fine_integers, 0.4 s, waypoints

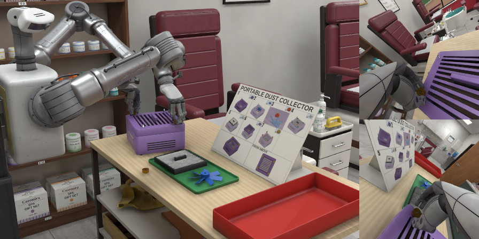R 616 -31 135, 0 0 -100, -10 -99 0, 30, tips 15 27 134, 26 74 135, 7 74 135, -11 43 72. L 528 183 132, 0 -1 -100, -77 -63 1, 18, tips 16 -33 134, 26 -67 135, 6 -66 134, -11 -47 60. Base. Camera -277 -1427 669, 52 80 -31, 84 -55 -1
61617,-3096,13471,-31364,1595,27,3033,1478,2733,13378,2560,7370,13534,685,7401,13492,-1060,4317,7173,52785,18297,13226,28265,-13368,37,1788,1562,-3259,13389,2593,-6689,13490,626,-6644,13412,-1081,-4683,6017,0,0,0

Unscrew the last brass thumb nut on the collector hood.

61727,-2929,13471,-27495,15269,-30,2967,1426,2630,13374,2552,7330,13472,681,7348,13501,-1062,4318,7109,52953,18188,13226,31400,504,-8,326,1649,-4592,13015,2511,-6214,13355,674,-6276,13237,-1080,-4690,6019,21,8,4
